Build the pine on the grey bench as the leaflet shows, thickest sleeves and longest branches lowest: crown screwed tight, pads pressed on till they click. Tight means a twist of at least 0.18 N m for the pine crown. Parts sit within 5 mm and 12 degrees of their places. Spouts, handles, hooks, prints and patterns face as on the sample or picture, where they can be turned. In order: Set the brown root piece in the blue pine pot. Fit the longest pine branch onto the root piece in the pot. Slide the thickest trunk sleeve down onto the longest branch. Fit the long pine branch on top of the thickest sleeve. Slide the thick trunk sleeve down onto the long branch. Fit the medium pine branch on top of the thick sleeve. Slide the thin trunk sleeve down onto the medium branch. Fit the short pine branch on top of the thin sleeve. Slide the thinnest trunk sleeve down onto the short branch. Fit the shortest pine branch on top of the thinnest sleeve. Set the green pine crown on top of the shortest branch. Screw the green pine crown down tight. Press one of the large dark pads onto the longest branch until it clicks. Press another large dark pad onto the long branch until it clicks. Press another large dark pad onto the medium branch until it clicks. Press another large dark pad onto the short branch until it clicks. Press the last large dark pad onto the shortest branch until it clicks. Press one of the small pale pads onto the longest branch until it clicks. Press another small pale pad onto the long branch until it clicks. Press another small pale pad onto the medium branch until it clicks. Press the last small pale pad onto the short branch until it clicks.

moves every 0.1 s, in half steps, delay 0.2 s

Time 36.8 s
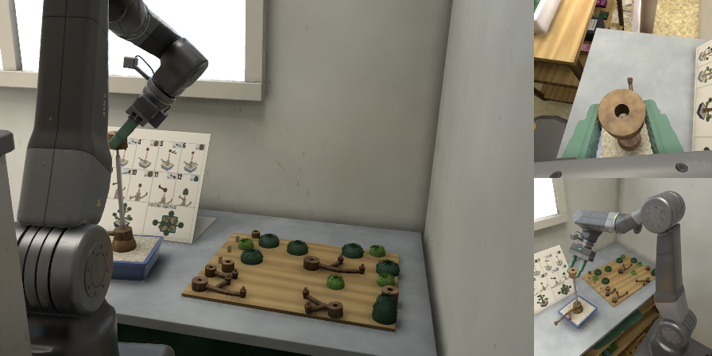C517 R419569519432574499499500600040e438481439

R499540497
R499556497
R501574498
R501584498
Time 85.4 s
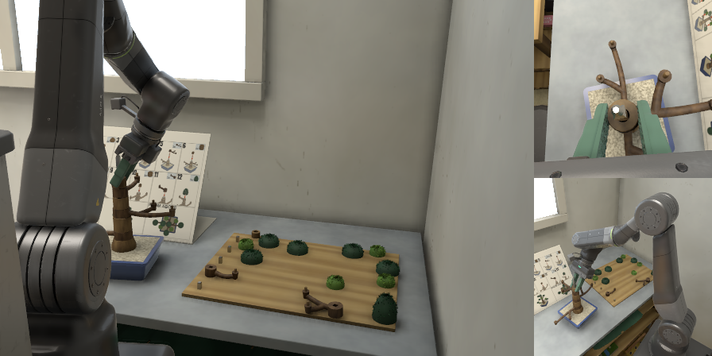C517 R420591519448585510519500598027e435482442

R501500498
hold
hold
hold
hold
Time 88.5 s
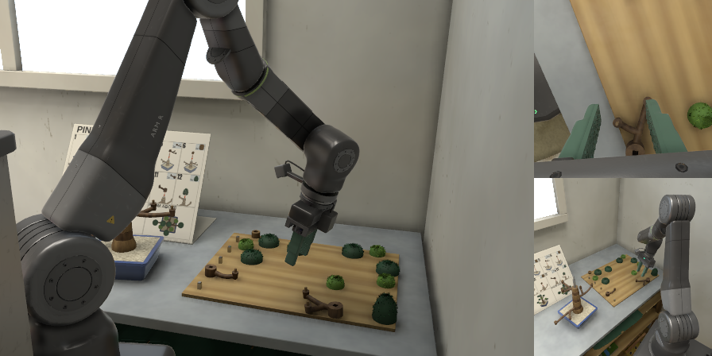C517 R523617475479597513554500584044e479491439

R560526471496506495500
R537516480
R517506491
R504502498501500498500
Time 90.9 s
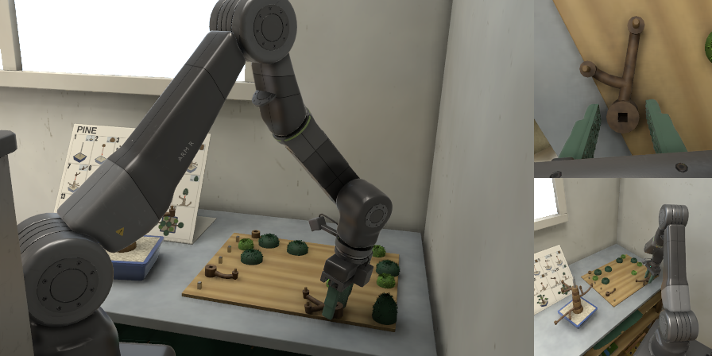C517 R537638468484598512559500581044e496505444

hold
hold
R498500499500500500494
hold
hold
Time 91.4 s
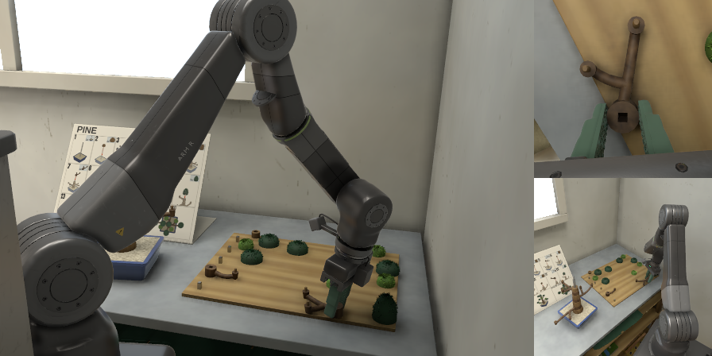C517 R537638468483598512559500581029e496505444

hold
R498486499
R498470499
R496448500
R492430502500496500500
R478416510500486500500
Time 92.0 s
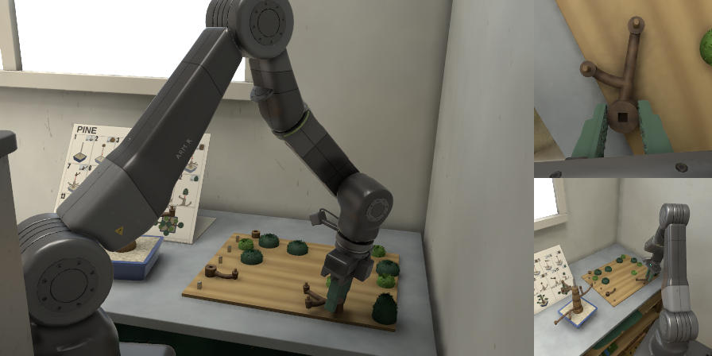C517 R537633469484598512559500581029e493501442

R462414517500474500500
R454424519502466501500
R453438521502464501500
R452446522501462503500
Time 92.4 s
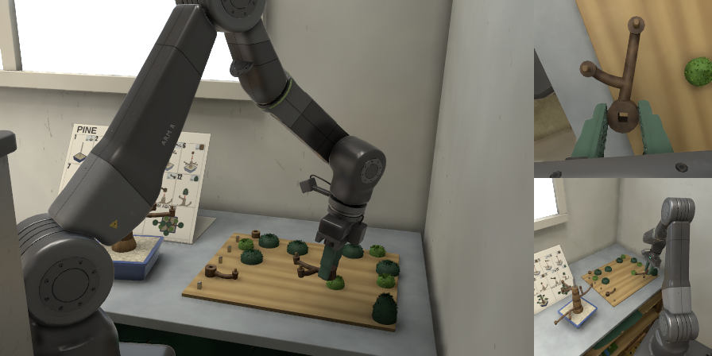C517 R531615472482598509545500589029e481492438

R448450525499462502500
R445452525499462502500
R443456524501462503500
R443460524501462503500
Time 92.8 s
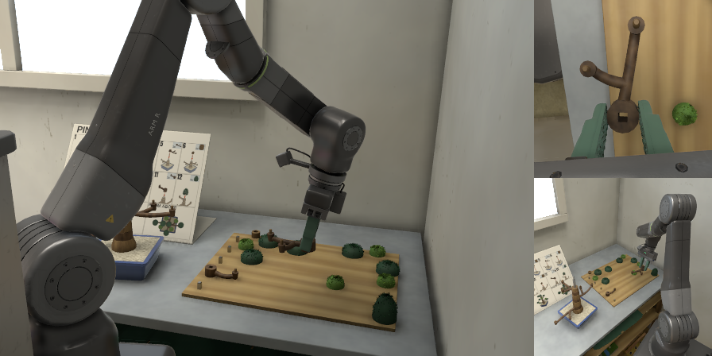C517 R520605477479598504518500598029e471487437

R441462525502462501500
R440464527500462500500
R438464526499462502500
R437466527499464502500
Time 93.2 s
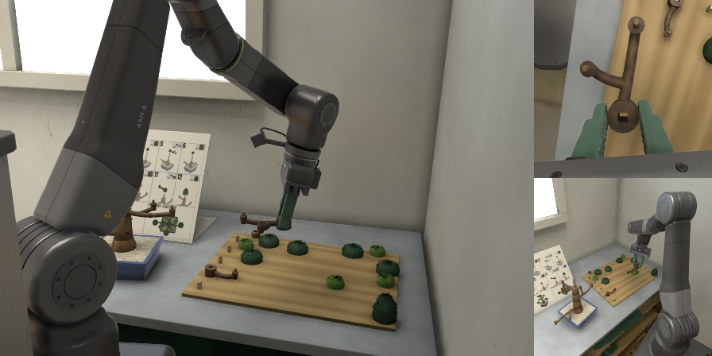C517 R508596483479598498489500599029e463484436

R437468527501464503500
R437470527501462503500
R437472527499462502500
R435472526500462500500
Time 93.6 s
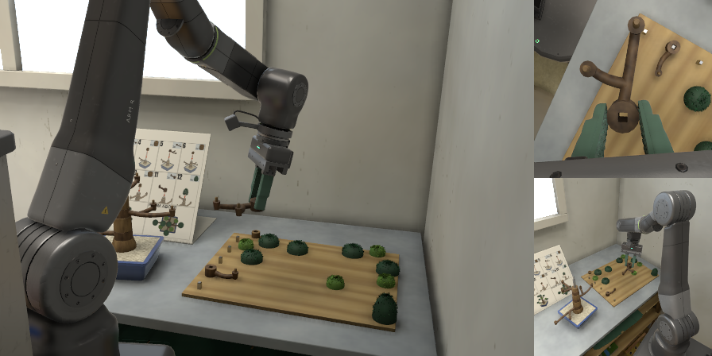C517 R495590489479597491462500593029e455482436

R435472526500462500500
R435472526501462503500
R437474527499462502500
R438474526499464502500
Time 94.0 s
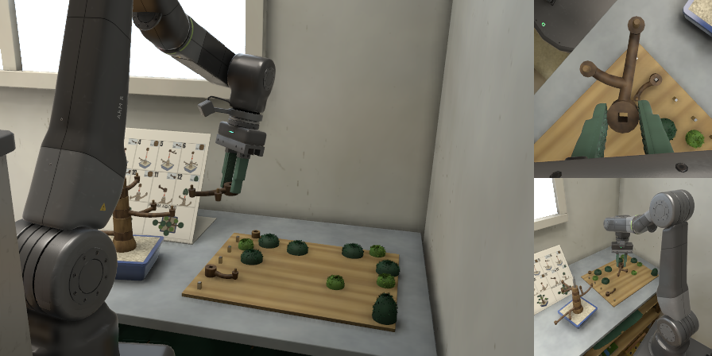C517 R481584495482597485437500578029e448481436

R435474526499464502500
R435474526499462502500
R435474526499462502500
R438474526499462502500
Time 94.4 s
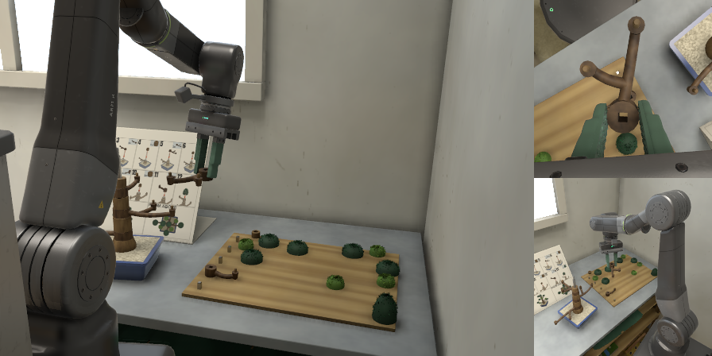C517 R467579502486597480418500557029e442480437

R438474526499462502500
R438472526500462500500
R438472526500462500500
R435472526499462502500
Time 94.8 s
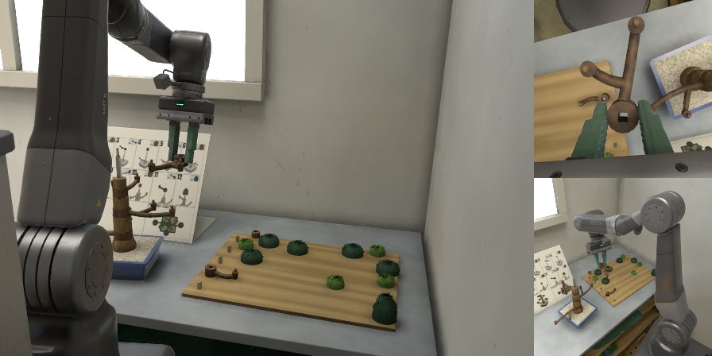C517 R454573508492597476405500532029e436481439

R434472528499464502500
R430468530500468500500
R429468529500474500500
R440474522499484502500
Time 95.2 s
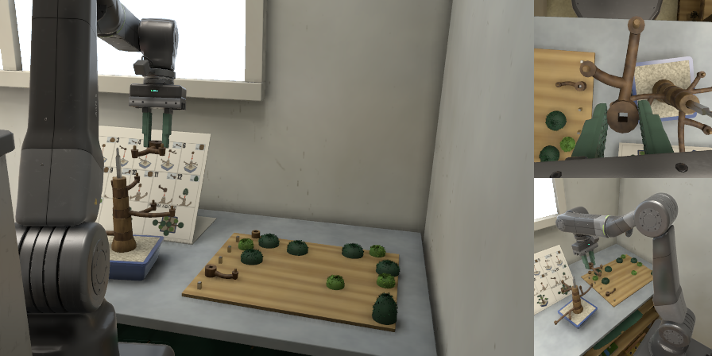C517 R440567514499597474400500505029e430482442

R461482514
R482490506
R496496500500500500500
hold
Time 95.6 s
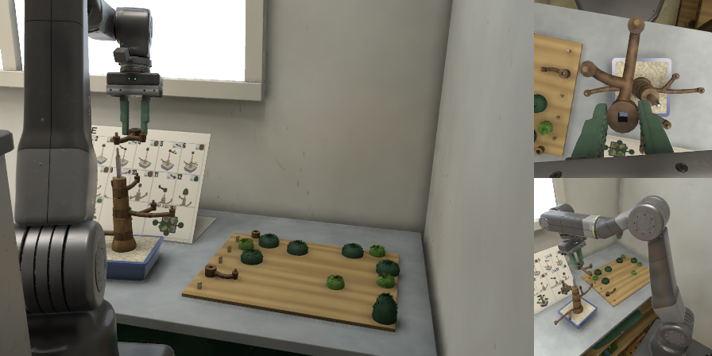C517 R430563518500596474400500498029e427483444

hold
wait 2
R502500497
R505500496
hold
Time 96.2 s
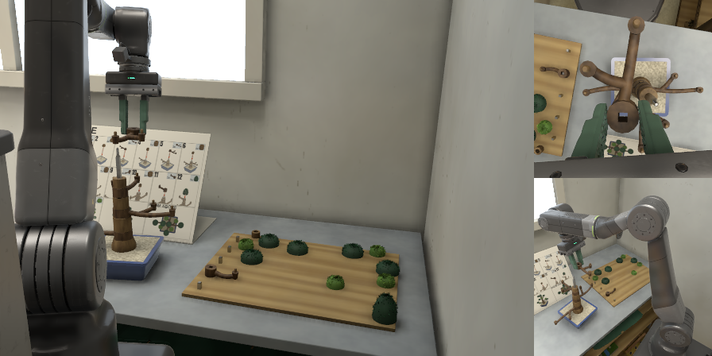C517 R430563518501596473400500498029e427483444

hold
R499498497
R497498498
R488500497
R474504496
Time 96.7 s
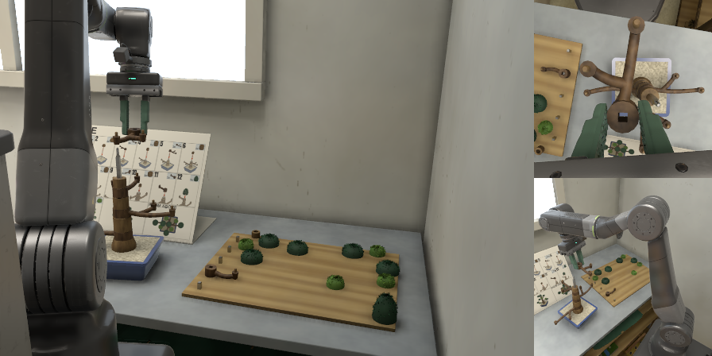C517 R431563518501596473400500498029e427483444

R458512496500498500500
R453518497
R466522498502498501500
R485524498
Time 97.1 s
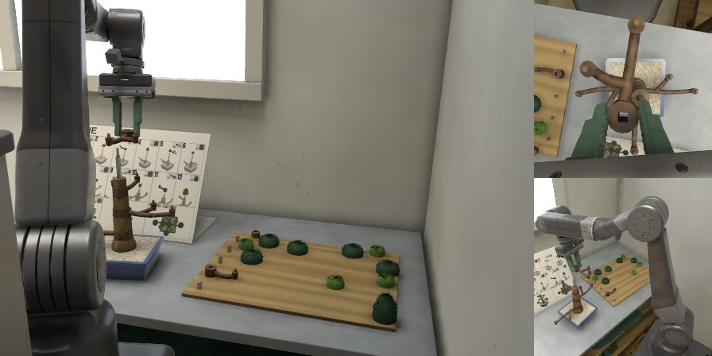C517 R424565518501596473400500497029e424484445

R498526496
R499528497
R501528498
R501532498
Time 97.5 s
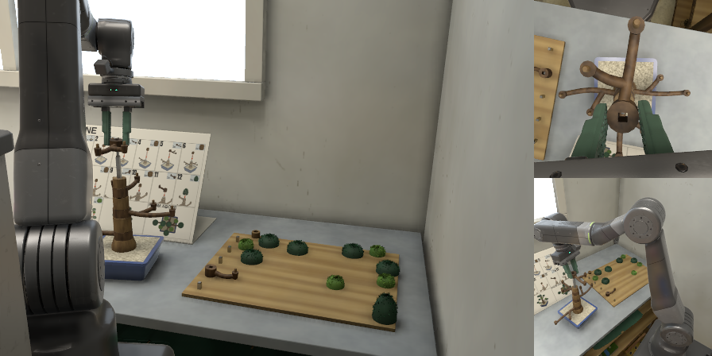C517 R421571518501597474400500497029e423484446

R502546497
R499556497
R499548497
R499532497
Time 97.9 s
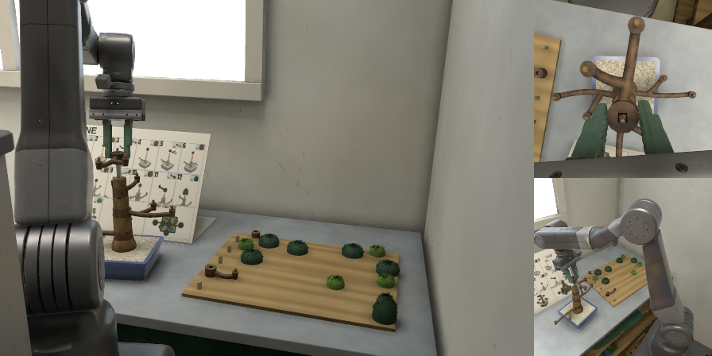C517 R421580518501597474400500497029e423486449

R499516497
hold
hold
R501498498500500500510
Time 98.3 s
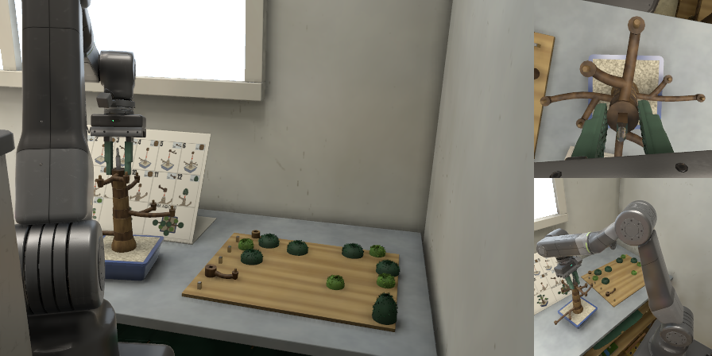C517 R421586518501597474400500497029e422487451

hold
R499500497
R499500497
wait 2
R501498498
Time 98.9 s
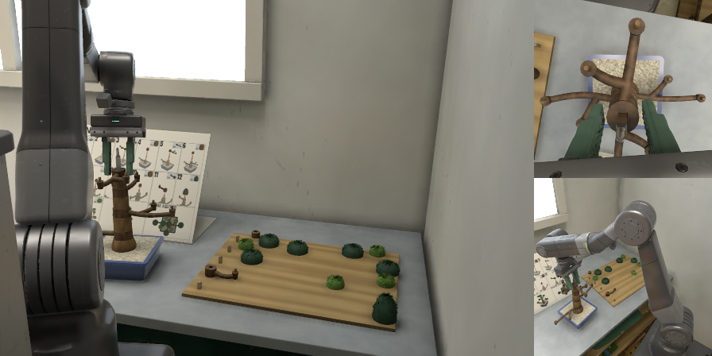C517 R421586518501597474400500497039e422487451

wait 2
R501484505
R502468513
R511458525
R521458538
R543468556
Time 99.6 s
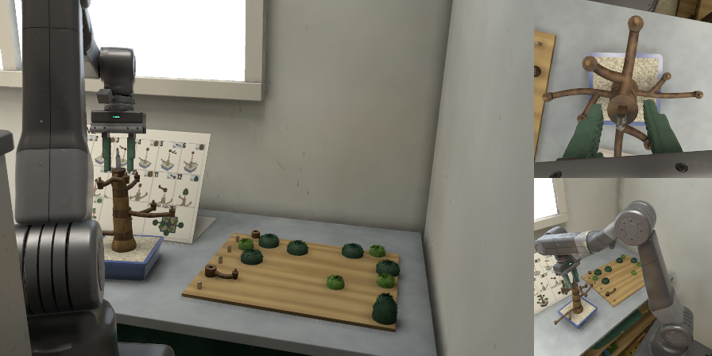C517 R421582520501597474400500497039e423487451

R566484568500500500497
R582504566
R590522556
R593536544
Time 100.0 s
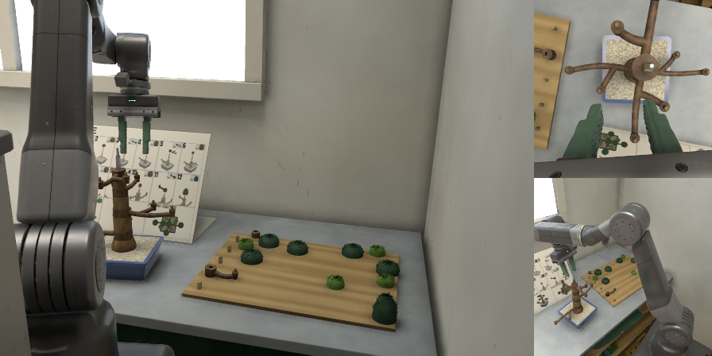C517 R432577533501596474400500497039e427493462

R595546536
R593552528
R593556523501502498500
R592558518
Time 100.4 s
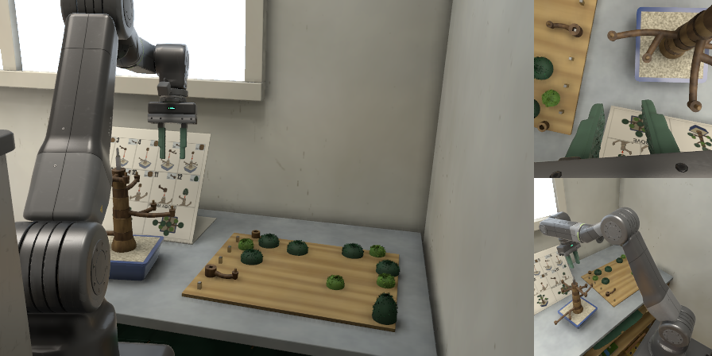C517 R452585543501596474400500497036e436502472

R590560517
R588564520
R586566524
R581568528502502501500
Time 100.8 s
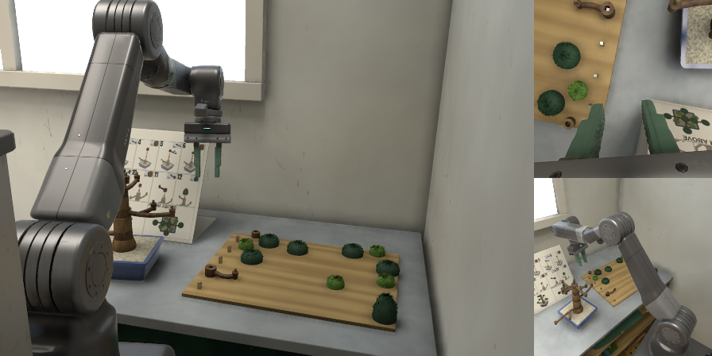C517 R472598547501596474400500498036e445511481

R576570532
R569570537
R557566537501500498500
R538552530
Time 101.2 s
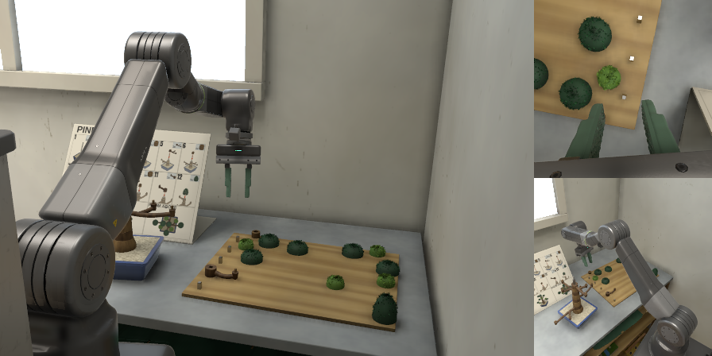C517 R489613554500597474400499499036e455528491

R523532521
R508514510
R501502503
hold
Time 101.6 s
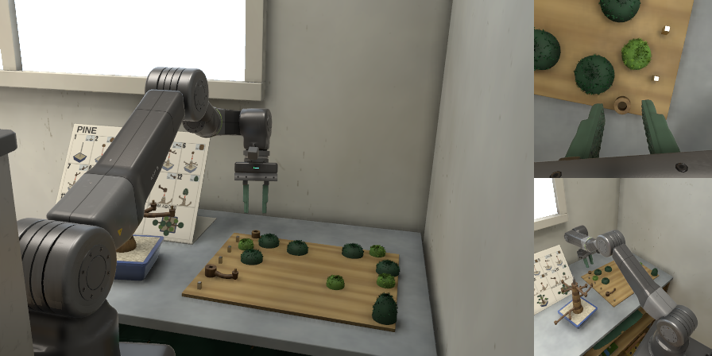C517 R497623560500597474400500499036e459539495

hold
hold
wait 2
R496498500
hold
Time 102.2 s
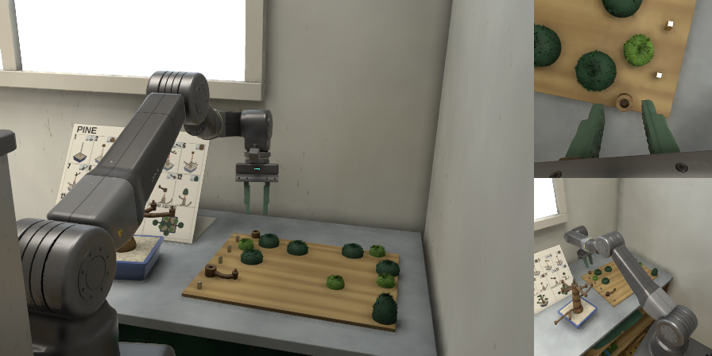C517 R497623560500597474400500499036e459539495

hold
hold
R499510497
R499528497
R499550497
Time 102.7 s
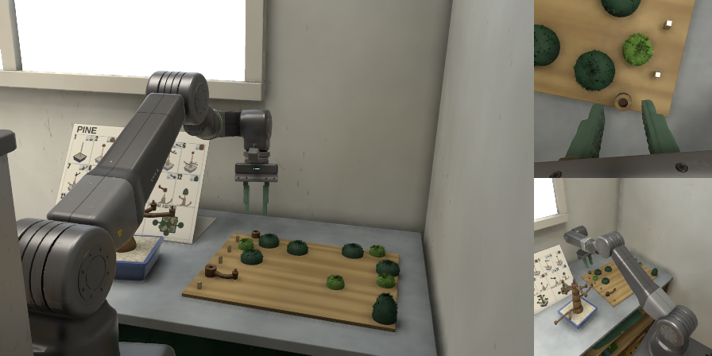C517 R497624561500597474400500499036e459539496

R499562497
R499556497
R501536498
R499516497
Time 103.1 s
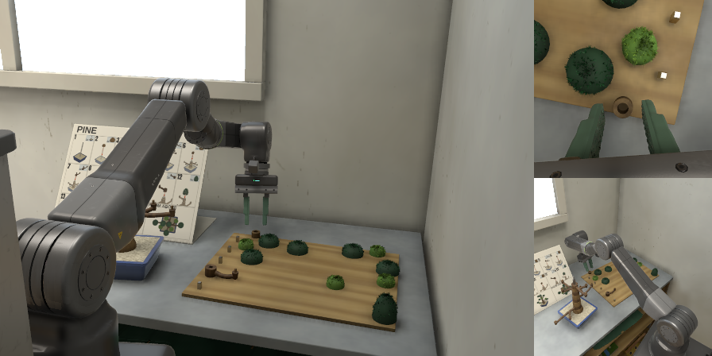C517 R497635560500597474400500499036e460545498

R498504499
hold
R498498499500500500482
hold
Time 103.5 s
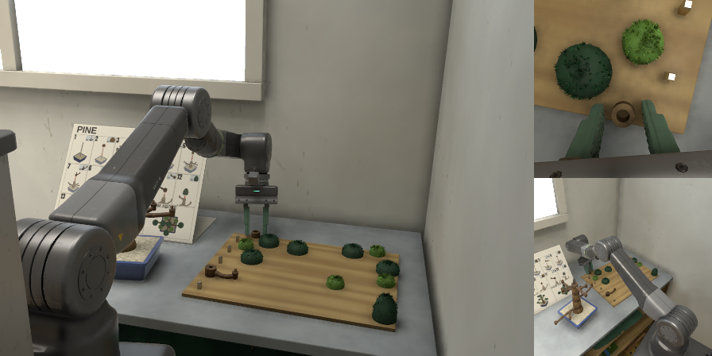C517 R497639560500597474400500499036e460546498

hold
hold
hold
hold
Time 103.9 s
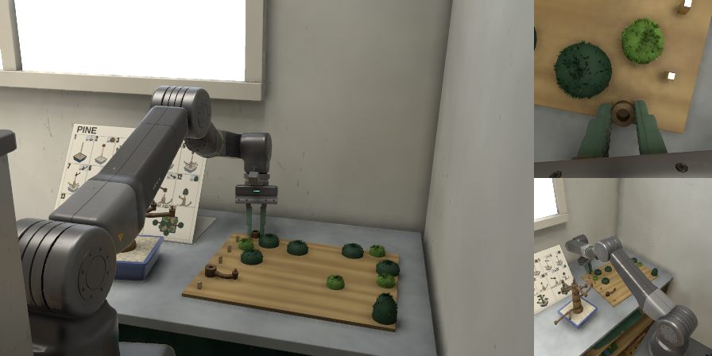C517 R497639560500597474400500499022e460546498

R499484497500500500494
R499468497
R498448496
R495432490
R489416475
R482406456
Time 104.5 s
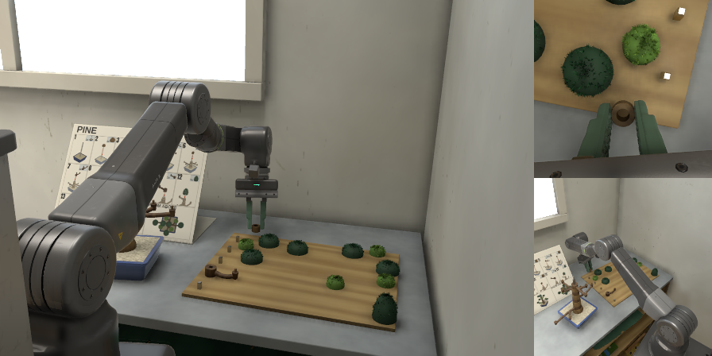C517 R497631560500597474400500499022e459540496

R467408445
R454416444
R441424451
R431428456
